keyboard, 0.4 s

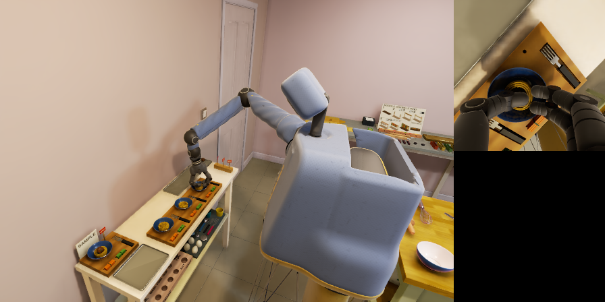R -119 946 1331, 17 98 5, 94 -18 29, 2, tips 0 -13 158, 15 12 160, -15 11 160. Base. Camera 994, 2 46 89, 100 -5 0

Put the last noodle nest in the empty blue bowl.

> f2 z5 thumb 0 -5 2 index 0 6 2 middle 0 5 2
